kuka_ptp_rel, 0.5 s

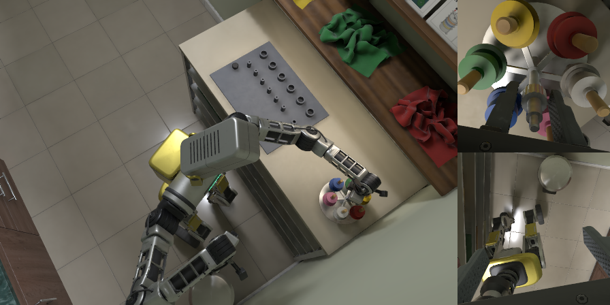R joints 141 49 -90 110 137 -112 71, 280 -189 474, 0 0 -100, 0 -100 0, 110. L joints 70 33 -53 51 -119 98 15, 580 340 139, -1 0 -100, 9 -100 0, 36. Torso joints 464. Base. Camera 328 -242 1666, -18 27 -95, 82 57 1

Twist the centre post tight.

R: PTP_REL {A1 -0.04, A2 0.05, A3 -0.02, A4 0.15, A5 -0.03, A6 0.09, A7 0.04}
L: PTP_REL {A1 -2.92, A2 -1.79, A3 8.05, A4 0.35, A5 -6.64, A6 2.47, A7 55.52}
